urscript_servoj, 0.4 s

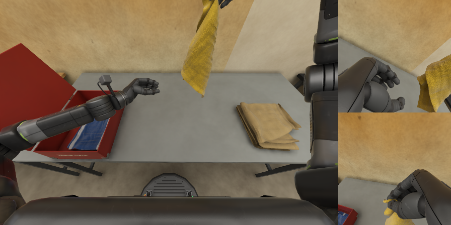R joints 95 33 -38 82 81 -88 61, 540 -123 546, 0 71 -71, 100 0 0, 0, tips 16 44 124, 22 55 127, 2 53 125, -13 47 122, -28 49 109. L joints 57 59 -70 128 11 -27 144, 459 58 275, 18 -96 -23, -98 -19 1, 27, tips 15 -25 125, 21 -66 126, 4 -68 125, -13 -68 122, -27 -70 109. Torso joints 316. Base. Head 0 52. Camera 79 1 599, 60 0 -80, 0 -100 0
servoj([1.6613, 0.5754, -0.6630, 1.4266, 1.4085, -1.5402, 1.0701]) # right
rq_move(255) # right
set_thumb([0.016, 0.044, 0.124]) # right
set_index([0.022, 0.055, 0.127]) # right
set_middle([0.002, 0.053, 0.125]) # right
set_ring([-0.013, 0.047, 0.122]) # right
set_little([-0.028, 0.049, 0.109]) # right
servoj([0.9992, 1.0269, -1.2134, 2.2276, 0.1912, -0.4774, 2.5080]) # left
rq_move(184) # left
set_thumb([0.015, -0.025, 0.125]) # left
set_index([0.021, -0.066, 0.126]) # left
set_middle([0.004, -0.068, 0.125]) # left
set_ring([-0.013, -0.068, 0.122]) # left
set_little([-0.027, -0.070, 0.109]) # left
set_torso([0.316])
set_base([0.000, 0.000, 0.0000])
set_head([0.0011, 0.8995])

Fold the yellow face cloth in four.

servoj([1.6619, 0.5759, -0.6626, 1.4277, 1.4092, -1.5414, 1.0716]) # right
set_thumb([0.021, 0.082, 0.100]) # right
set_index([0.019, 0.027, 0.113]) # right
set_middle([0.005, 0.042, 0.120]) # right
set_ring([-0.013, 0.047, 0.121]) # right
set_little([-0.027, 0.049, 0.109]) # right
servoj([0.8543, 0.8317, -1.0921, 1.9877, 0.0805, -0.2130, 2.5650]) # left
rq_move(210) # left
set_thumb([0.015, -0.028, 0.124]) # left
set_index([0.021, -0.065, 0.125]) # left
set_middle([0.004, -0.065, 0.125]) # left
set_ring([-0.013, -0.065, 0.122]) # left
set_little([-0.027, -0.067, 0.109]) # left
set_base([0.000, 0.000, 0.0001])
set_head([0.0008, 0.8979])
